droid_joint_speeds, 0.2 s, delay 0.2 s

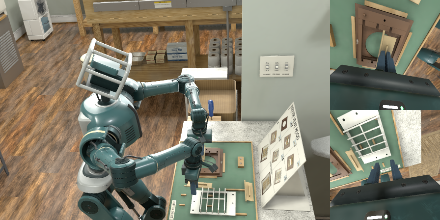R joints 126 54 -125 112 -73 80 -124, 418 -262 137, -1 -1 -100, -12 -99 1, 29. L joints 88 24 -90 102 88 -90 -12, 424 48 74, 1 1 -100, -100 0 -1, 3. Torso joints 369. Base. Camera 558 -1447 1267, -16 83 -53, 99 13 -9

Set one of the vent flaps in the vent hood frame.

[0.00, 0.01, 0.00, 0.00, 0.00, 0.00, 0.00, 0.73, -0.05, 0.00, -0.03, 0.01, -0.06, 0.03, 0.01, 1.00, 0.000, 0.000, 0.000, 0.00]
